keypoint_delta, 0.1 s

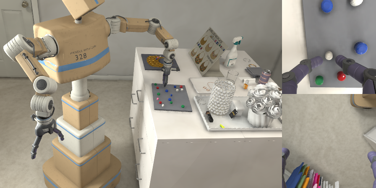R -325 895 853, 0 100 0, 62 0 78, 126, tips 0 -74 146, 0 74 147. L 264 1028 1668, 0 100 0, 8 0 -100, 20, tips 0 18 146, 0 -18 146. Base. Camera 1071, 5 56 83, 100 -9 0

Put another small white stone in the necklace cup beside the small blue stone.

L500512500500501496499501505i500500500 B500500500
